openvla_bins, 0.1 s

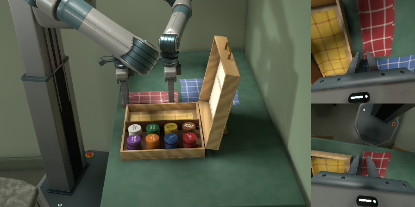R -127 -15 1784, 5 85 53, 1 -53 85, 28. L 68 -20 1772, 5 85 52, 1 -52 85, 27. Base. Camera 1751, -5 -85 -52

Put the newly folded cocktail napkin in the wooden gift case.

128 128 128 128 128 128 55 128 128 128 128 128 128 53 128 128 128
